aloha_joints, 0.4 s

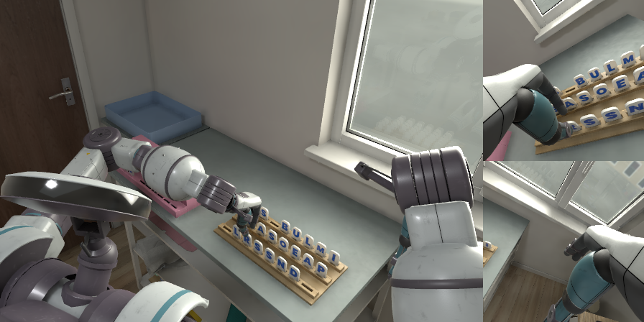R joints 110 107 -20 119 95 -108 42, 380 -579 1248, 1 0 -100, 87 -50 1, 119, tips 21 -14 152, 30 130 154, 6 130 155. L joints 132 19 -87 123 55 -94 93, 622 -145 940, 10 -1 -100, -98 15 -10, 7, tips 21 -39 154, 24 -78 154, 9 -54 93. Torso joints 280. Camera -183 -473 1738, 77 34 -53, 41 -91 1
[2.310, 0.333, -1.524, 2.140, 0.960, -1.641, 1.622, 0.06, 0.021, -0.039, 0.154, 0.024, -0.078, 0.154, 0.009, -0.054, 0.093, 1.922, 1.872, -0.350, 2.075, 1.662, -1.885, 0.742, 1.00, 0.021, -0.014, 0.152, 0.030, 0.130, 0.154, 0.006, 0.130, 0.155, 0.280]

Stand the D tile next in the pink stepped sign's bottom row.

[2.301, 0.060, -1.540, 1.984, 0.941, -1.699, 1.721, 0.06, 0.021, -0.039, 0.154, 0.024, -0.077, 0.154, 0.009, -0.054, 0.093, 1.926, 1.874, -0.356, 2.077, 1.664, -1.881, 0.743, 1.00, 0.021, -0.014, 0.152, 0.030, 0.130, 0.154, 0.006, 0.130, 0.155, 0.281]
